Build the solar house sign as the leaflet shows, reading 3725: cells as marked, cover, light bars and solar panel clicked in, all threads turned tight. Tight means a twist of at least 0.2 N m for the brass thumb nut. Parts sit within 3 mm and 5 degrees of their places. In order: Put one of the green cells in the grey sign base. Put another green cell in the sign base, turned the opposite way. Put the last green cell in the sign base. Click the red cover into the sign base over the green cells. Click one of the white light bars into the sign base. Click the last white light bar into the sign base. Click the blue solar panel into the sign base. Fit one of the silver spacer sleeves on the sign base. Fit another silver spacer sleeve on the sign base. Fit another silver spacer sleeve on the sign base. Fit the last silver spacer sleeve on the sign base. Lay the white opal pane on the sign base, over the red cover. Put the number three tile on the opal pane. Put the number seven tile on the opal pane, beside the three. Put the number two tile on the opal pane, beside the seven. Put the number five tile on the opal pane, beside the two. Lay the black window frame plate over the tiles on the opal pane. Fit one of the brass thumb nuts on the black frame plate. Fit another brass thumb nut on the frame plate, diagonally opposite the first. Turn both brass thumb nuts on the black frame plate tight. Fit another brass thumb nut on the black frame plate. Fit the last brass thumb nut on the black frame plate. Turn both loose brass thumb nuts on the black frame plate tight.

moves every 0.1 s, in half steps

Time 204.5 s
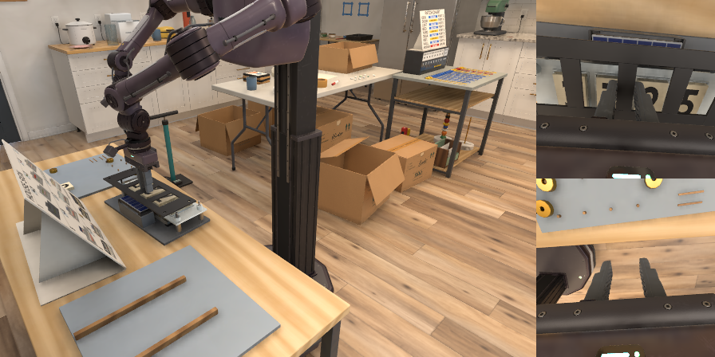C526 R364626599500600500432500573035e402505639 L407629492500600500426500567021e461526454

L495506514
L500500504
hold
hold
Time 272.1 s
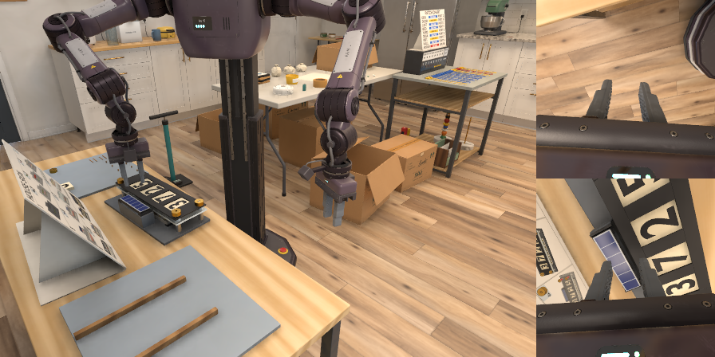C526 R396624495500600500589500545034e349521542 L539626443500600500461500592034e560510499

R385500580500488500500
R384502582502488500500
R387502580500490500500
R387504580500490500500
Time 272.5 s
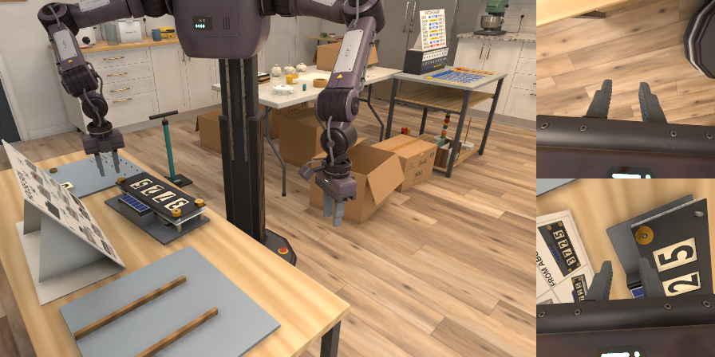C526 R370624512500600500585500553034e335515565 L539626443500600500461500592034e559510499

R389504581500490500500
R389506579500490500500
R389506581500488500500
R387508580500488500500
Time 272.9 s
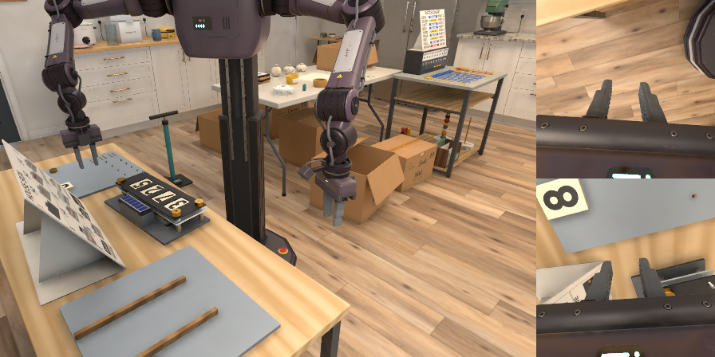C526 R346625530500600500580500560034e332508586 L539626443500600500461500592034e559510499

R389510581500490500500
R389510579500490500500
R389512579500490500500
R389516579500490502500
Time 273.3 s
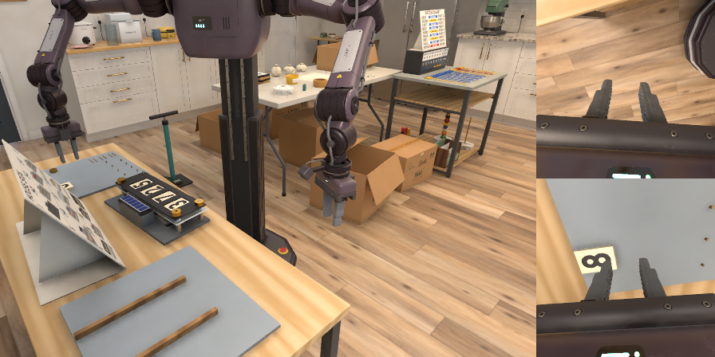C526 R321628547501600500575499566034e332504597 L539626443500600500461500592034e559510499

R391520579500490502500
R393524577500490500500
R408528566500490500500
R425532554500492502500
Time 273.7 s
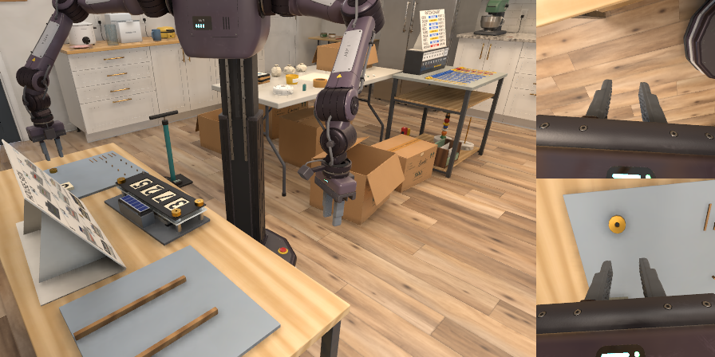C526 R298634564501600500570499571034e332505596 L539626444500600500461500592034e559510499

R453532534
R476528520500498502500e499522470
R493516507
hold
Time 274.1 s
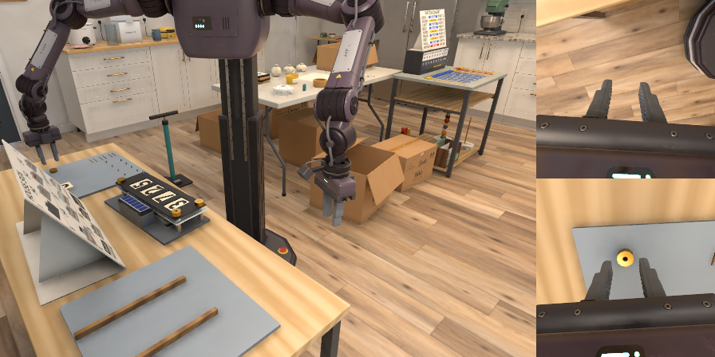C526 R290640569500600500568500573034e332510591 L539626443500600500461500592034e559510499

R504498502500500500500
hold
R502498502
hold
hold
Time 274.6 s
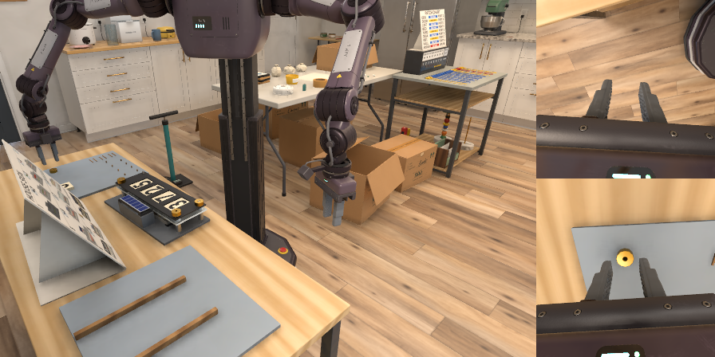C526 R290640569500600500568500573034e332510591 L539626443500600500461500592034e559510499

hold
R504498500
R506498499
hold
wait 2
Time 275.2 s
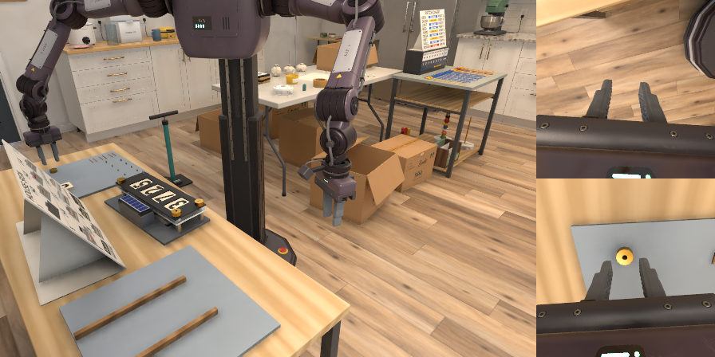C526 R291640568500600500568500573034e332510591 L539626443500600500461500592034e559510499

R502518500
R502536500
R502542500
R502534500
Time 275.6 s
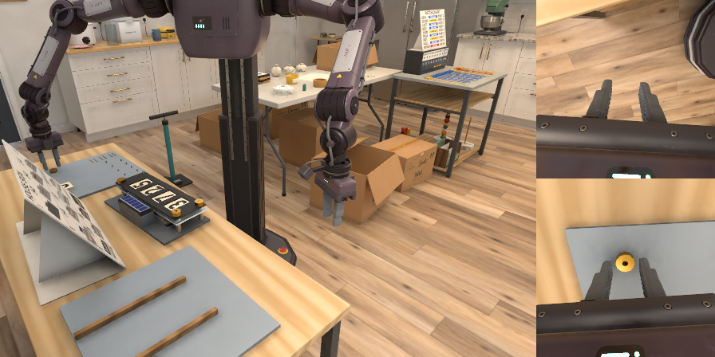C526 R291647568501600500568500573034e333515587 L539626443500600500461500592034e559510499

R502518502
R502504504
hold
R502498500500500502466
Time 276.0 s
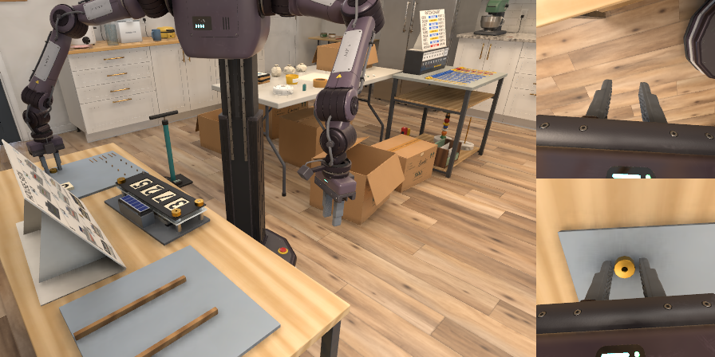C526 R291649568500600500568500573034e333517585 L539626444500600500461500592034e559510499

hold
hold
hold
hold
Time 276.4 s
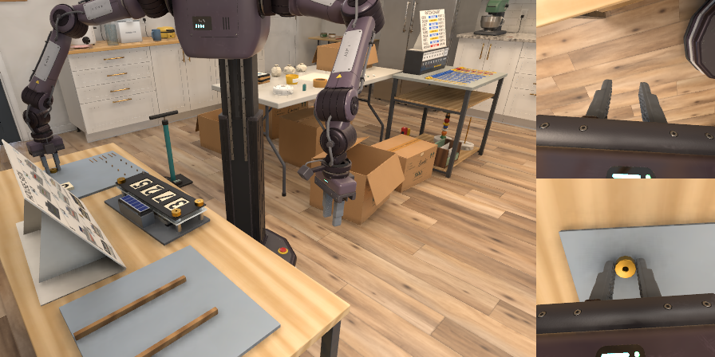C526 R291649568500600500568500573026e333517585 L539626443500600500461500592034e559510499

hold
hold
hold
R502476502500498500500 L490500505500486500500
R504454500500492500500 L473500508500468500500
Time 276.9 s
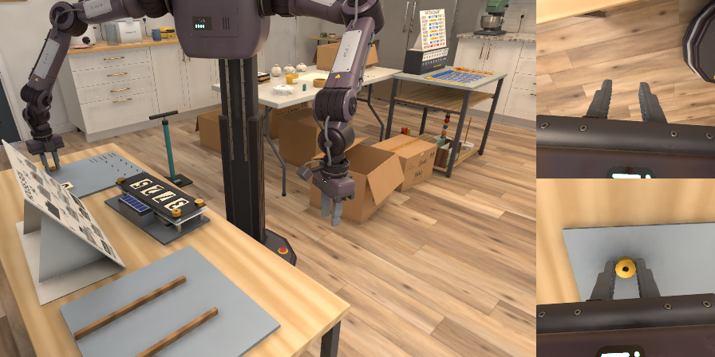C526 R291646568500600500567500574026e333515586 L537626444500600500454500589034e559510499

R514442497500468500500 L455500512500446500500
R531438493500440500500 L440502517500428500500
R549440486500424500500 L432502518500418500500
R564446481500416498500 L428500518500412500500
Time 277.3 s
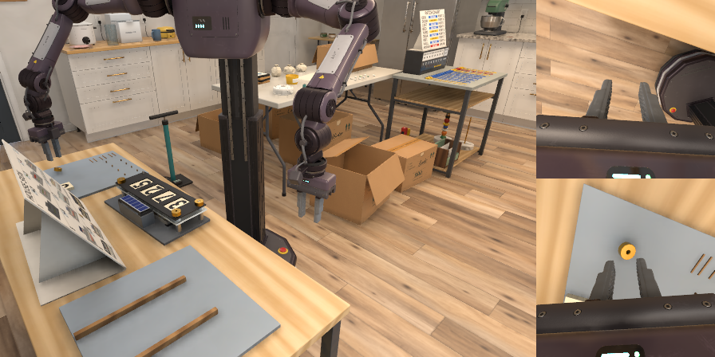C526 R299634566499600500527500596023e332505597 L523626447500600500414500551034e557514498

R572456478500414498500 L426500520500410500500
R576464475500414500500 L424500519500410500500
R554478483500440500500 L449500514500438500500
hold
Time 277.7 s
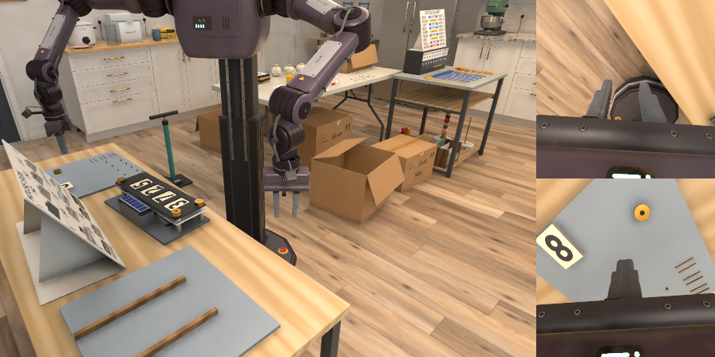C526 R311627561499600500476500597000e334500605 L510626450500600500400500501034e553519497

R504498500 L500498502498496500500
hold
hold
R496510504500506500510
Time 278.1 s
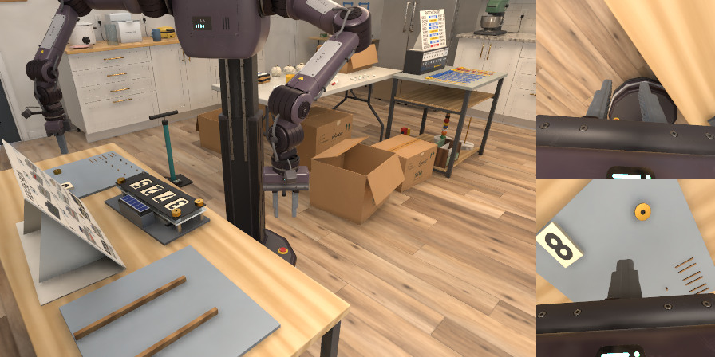C526 R311628561500600500476500597000e334500604 L510626450500600499400500500034e553519497

R485524507500512500532 L502500502
R465530513500520500500
R448530518500528500536
R446528519500528500500
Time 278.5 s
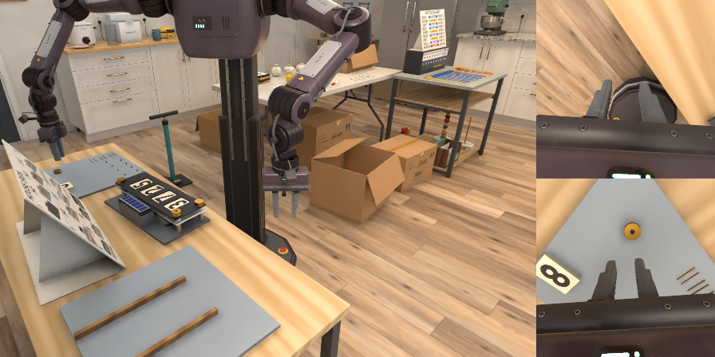C526 R302634564500600500493500600030e333504599 L510626450500600500400500500034e553519497

R452526518500524500500
R469524511500518502500
R487520507500512502500
R498510504
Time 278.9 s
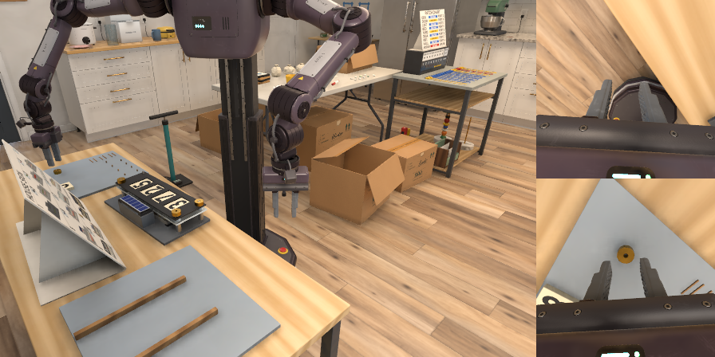C526 R296640566500600500505500600036e332508593 L510626450500600500400500500034e553519497

hold
hold
R502518500
R500538500
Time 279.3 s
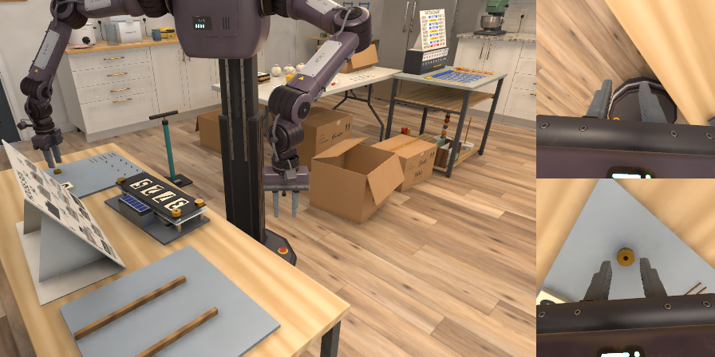C526 R296643566500600500505500600036e332509592 L510626450500600500400500500034e553519497

R500542502
R502534500498500500500
R502518500
R502504502
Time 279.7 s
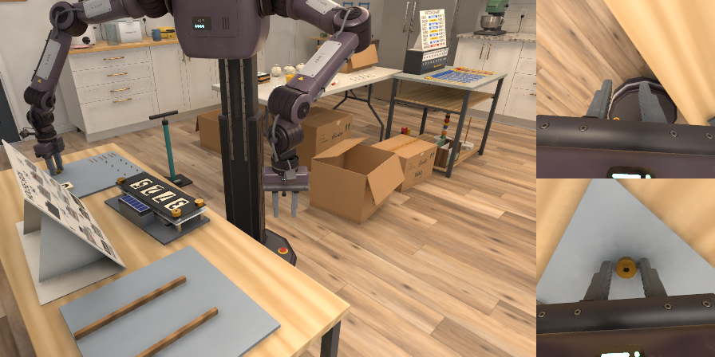C526 R296649566500600500505500600036e333515587 L510626450500600500400500500034e553519497

hold
R504498502500500500464
hold
hold
hold
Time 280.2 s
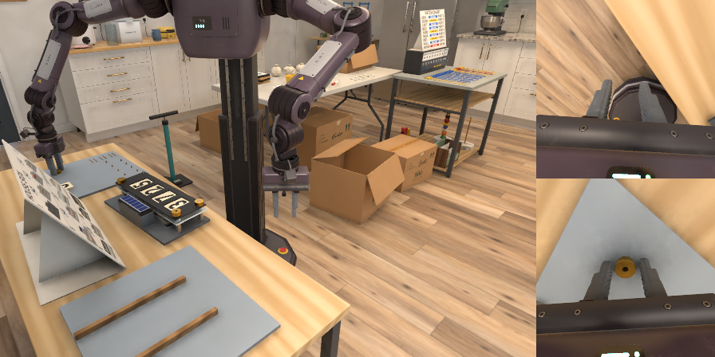C526 R296649566500600500505500600032e333515587 L510626450500600500400500500034e553519497

R502496500
hold
hold
hold
R502478502 L490498503500486500500
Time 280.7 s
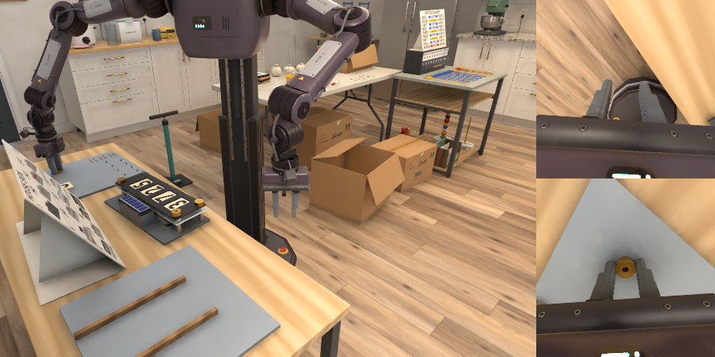C526 R296649566500600500505500600026e333515587 L510626450500600500400500500034e553519497

R504456500500492502500 L475500508500468500500
R516438495500468502500 L459500512500450500500
R537430491500442500500 L444500515500434500500
R558432485500424498500 L434500516500422500500
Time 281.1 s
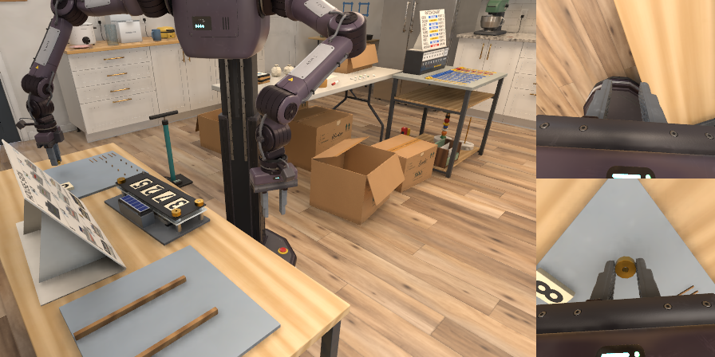C526 R300637565499600499481500598026e332506596 L501627452501600500406501465034e549522496

R574442478502416500500 L430500518500416500500
R585452473502414500500 L428500518500414502500
R589462472500416498500 L428500518500412500500
R591470472500416498500 L428498518500414500500
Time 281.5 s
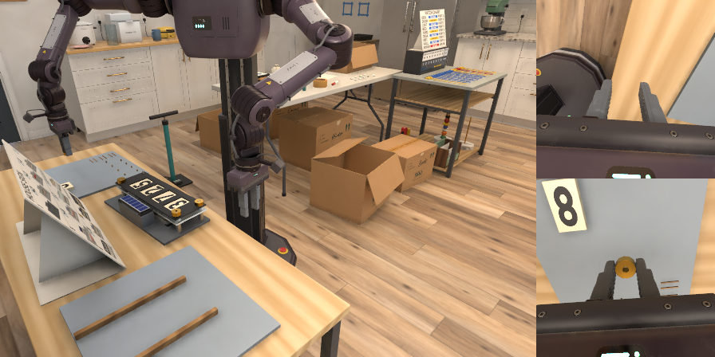C526 R317627559500600500426500567026e334499605 L485627456500600500447500415034e540529495

R595474472500414500500 L426498518500414500500
R595478472500416500500 L428500518500414500500
R595482472500416500500 L428500518498412500500e442520497
R595484470500416500500 L428500518498412500500
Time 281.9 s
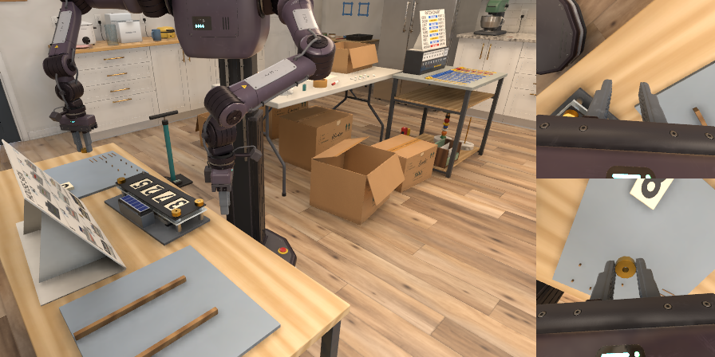C526 R337622552499600500400499508026e334499605 L468627460500600500510500401034e529535495

R597486470500416500500 L428498518500414500500
R597490470500416500500 L428498520500414502500
R597494470500416500500 L428500520500414502500
R597496470500416498500 L430500518500414500500
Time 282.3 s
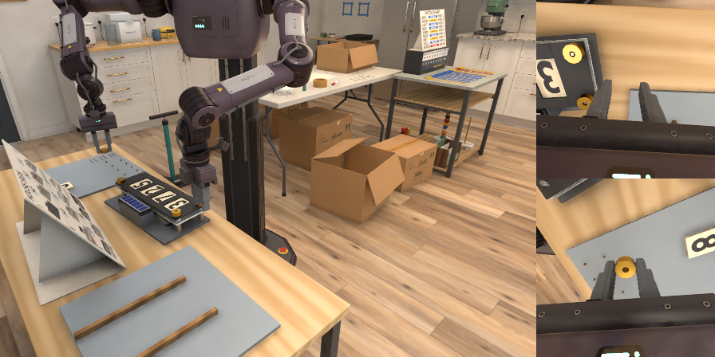C526 R358620545499600500415499447026e332503598 L452627464500600500569500428034e516540496

R597496470500416498500e496532427 L432498518500416500500
R595500472500416500500 L440498515500426500500
R591500470500418502500 L451500514500440500500
R582506477502430500500 L463500511500460502500
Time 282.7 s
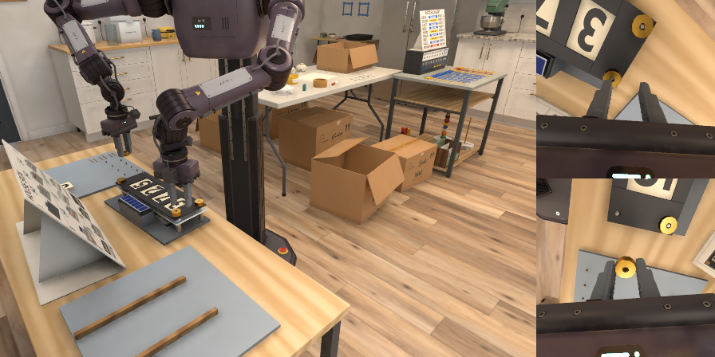C526 R379620538500600500465500406026e332510581 L438627467500600500597500476034e502542499

R568508480500444500500 L475498510500476502500
R549510488500462500500 L490498505
R531512495500480500500 L498498504498498500500
R514508497500492500500
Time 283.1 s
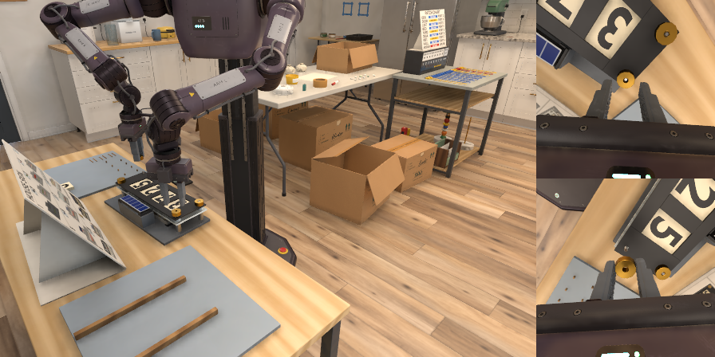C526 R389623535500600500495500400026e335516569 L434627468500600500599500486034e499542500

hold
hold
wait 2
L504498500
L506498499
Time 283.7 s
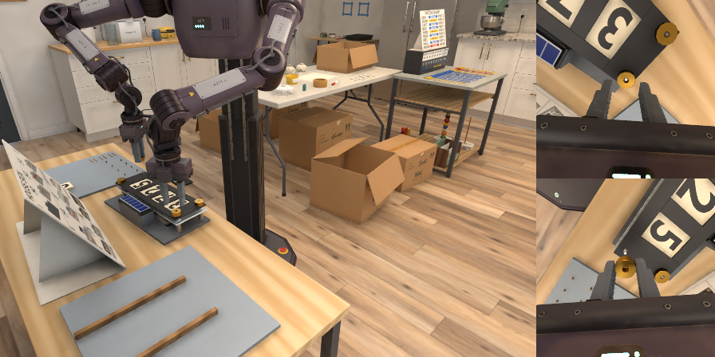C526 R390623534500600500496500400026e335516569 L434627468500600500599500486034e499542500

hold
hold
hold
R504516502 L502514504
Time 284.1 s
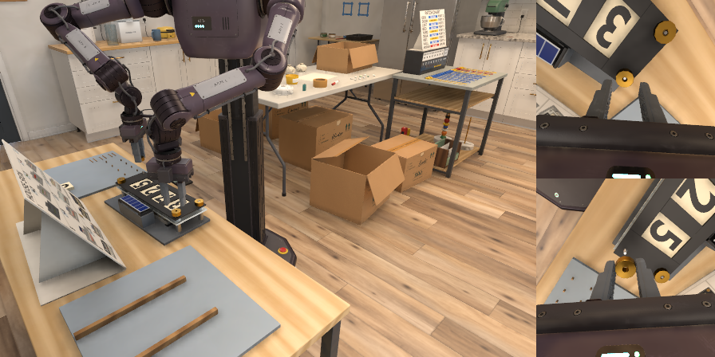C526 R390623534500600500496500400026e335516569 L434627467500600500599500486034e500542500

R504536502 L502532504
R504542502 L502536504
R502538502 L502526502
R502532500498500500500 L502514502
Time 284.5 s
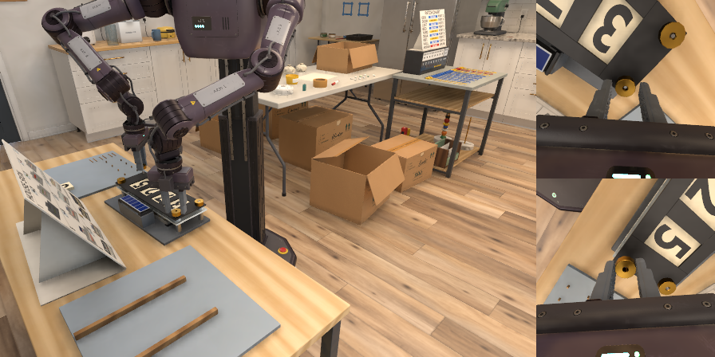C526 R390632534500600500496500400026e336520566 L434634467500600500599500486034e498544502

R502524502
R502512502
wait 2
L504498502500500500466
hold
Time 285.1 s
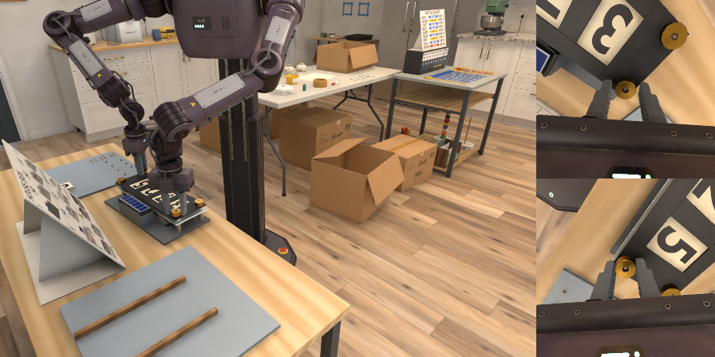C526 R390635535500600500496500400026e337522566 L434635468500600500599500486034e498544502

hold
hold
hold
hold
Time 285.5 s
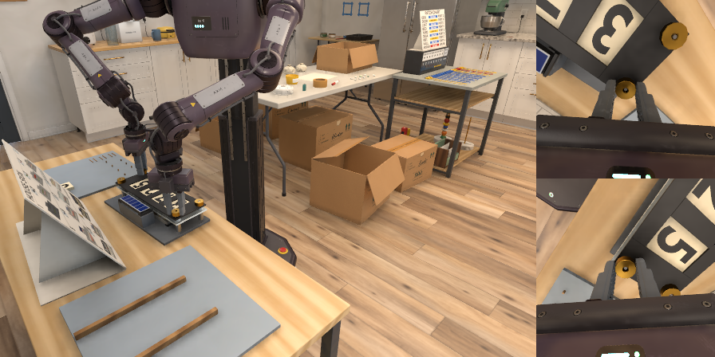C526 R390635535500600500496500400026e337522566 L434635468500600500599500486025e498544502

R504500500500526500500 L504498502500524500500
R504500500500574500500 L502498502500570500500
R504500500500608500500 L502498502500602500500
R504500500498618500500e501508508 L502498502500610500500e489472485
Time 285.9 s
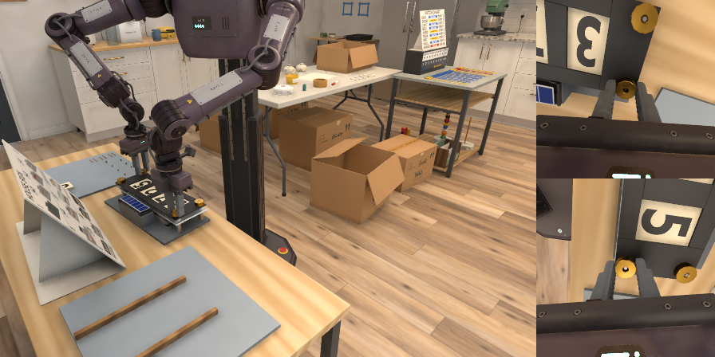C526 R390635535499600500441500419026e337523568 L434635468500600500577500436025e497542500

R504500500498618500500 L502498502500612500500
R502500498500618498500 L504498502500612500500
R502500498498620500500 L504498502500610500500
R502500498498620500500 L504498502500610500500
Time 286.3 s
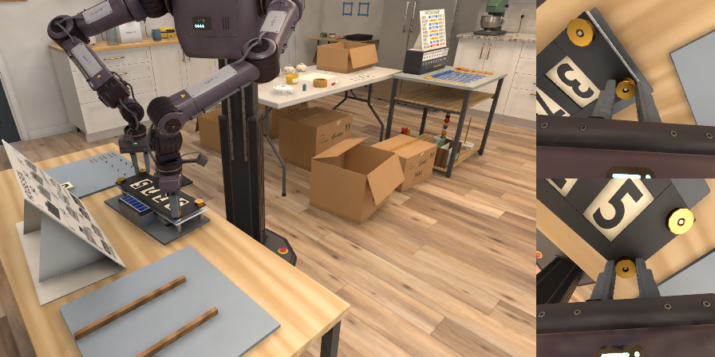C526 R390635535500600500400500495026e337525570 L434635468500600500502500400025e496536497

R500500498498618500500 L504498502500612500500
R500500500498618500500e501506506 L502498502500612500500
R500500500498620500500 L504498502500610500500e483472490
R500500500500620500500 L504498502500610500500
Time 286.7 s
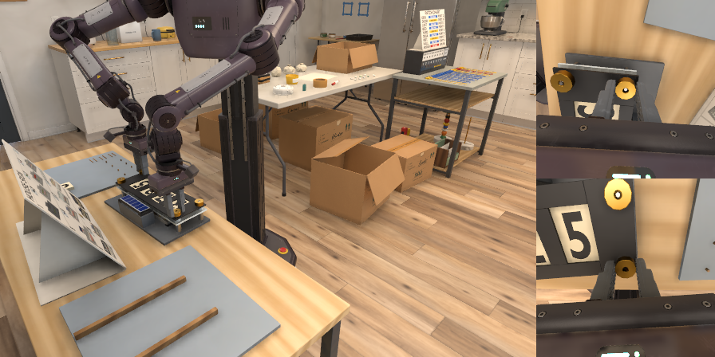C526 R390635535500600500434500575026e337527572 L434635468500600500427500432025e494531495

R500500500500618500500 L504498502500612500500
R498500502500618500500 L504498502500612500500
R498500502500618500500 L504498502500612500500
R498500502500618502500 L504498502500612500500
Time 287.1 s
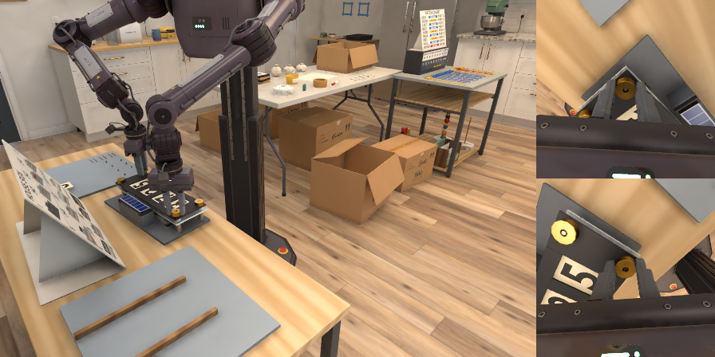C526 R390635534500600500518500598026e338529575 L434635468500600501401500511025e492526494

R500500502500618502500 L504498502498610500500
R500500504500618500500 L504498502500610500500
R500500504500618500500e502504504 L504498502500612500500
R500500504500616500500 L504498502500612500500e488488503
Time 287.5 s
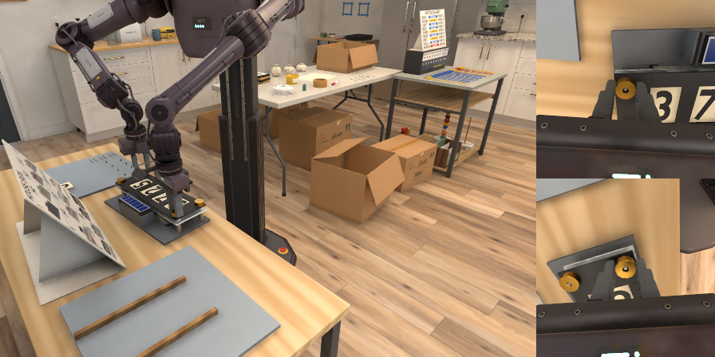C526 R390635534500600499588500548026e338531578 L434635467500600500443500582025e488520493

R502500504500618500500 L504498502500612500500e496502504
R502500504500618500500 L504498502500610500500e498504504
R502500504500616500500 L504498502500610500500e496502504
R502500504502618500500 L504498502500612500500e496502504
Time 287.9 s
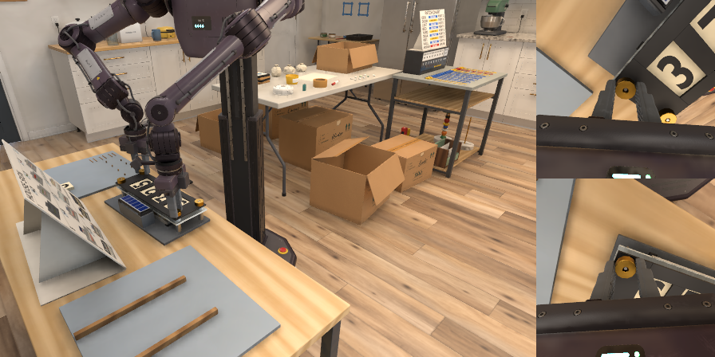C526 R390635534500600499592500461026e339532580 L434635467500600500523500597025e488519493

R504500504502592500510 L504498502500586500510
R504500504500544500507 L504498502500540500508
L504498502500510500500
hold
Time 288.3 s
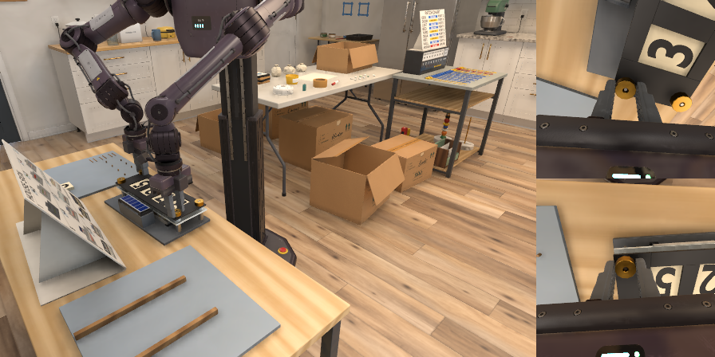C526 R390635535500600500576500435028e340533581 L434635467501600500551500586033e488518493

hold
L500498502
R500498500500474500500 L500498502500474502500
R500498498500432500500 L500498502500426500500
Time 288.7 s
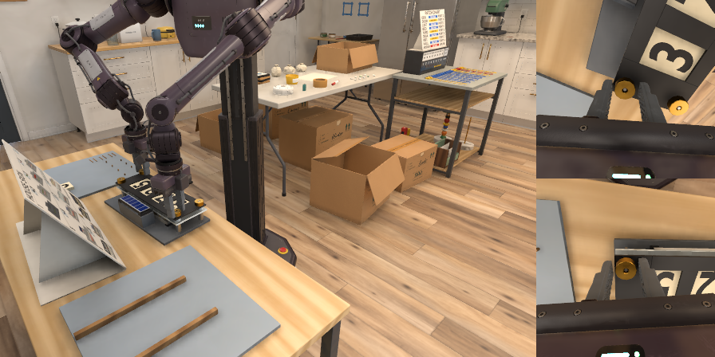C526 R390636535500600500585500447033e340533581 L434635468500600500536500593033e488519493

R500498500500404500500 L502498500500394500500
R502498500500396500500 L504500502500386500500
R502500500500394500500 L504498502500384500500
R502500500500394500500 L504498502500384500500
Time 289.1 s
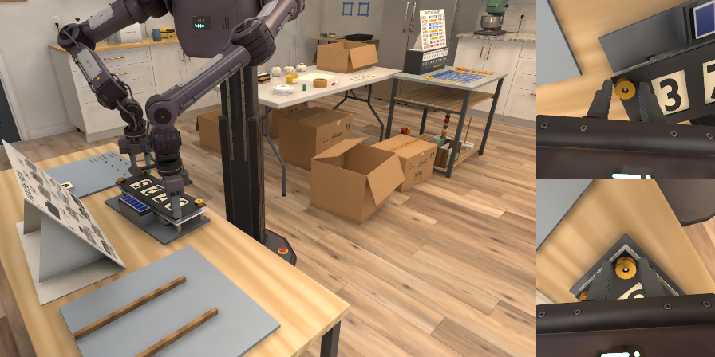C526 R390636534500600500597500523033e339532579 L434635467500600500452500588033e491525494

R502498502500394502500 L504498502500384500500
R502498502500394502500 L502500504500384500500
R502498502500396500500e495488484 L502500502500384500500
R502498500500396500500 L502498502500384500500
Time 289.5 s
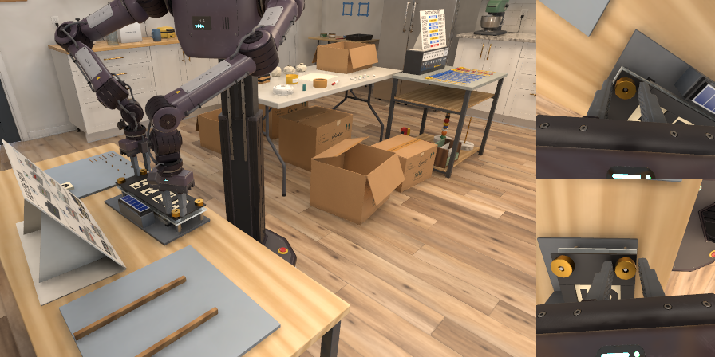C526 R390636535500600500551500586033e338530577 L434635468500600500402500518033e494532495

R502498500500394500500 L502498502500384500500
R504500502500394500500 L504498500500384500500
R502498502500394500500 L504498502500386500500
R502498502500394500500 L502498502500384500500
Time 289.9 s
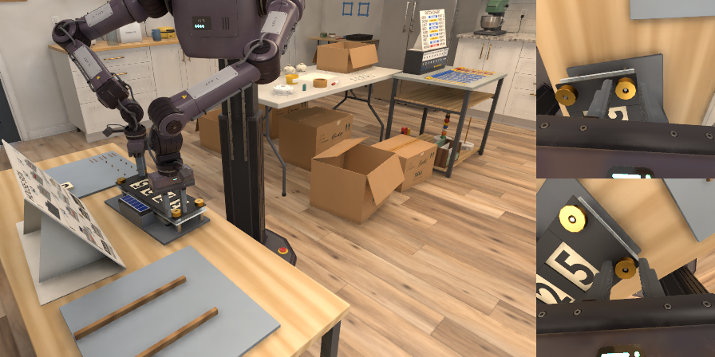C526 R390636535500600500472500596033e338529575 L434635467499600500424500435033e496537498

R502498502500394500500 L502498502500384500500
R502498502500396500500 L502498502500386500500
R502498500498396500500e499490486 L502500502500384500500
R502500500498394500500 L504500502500384500500
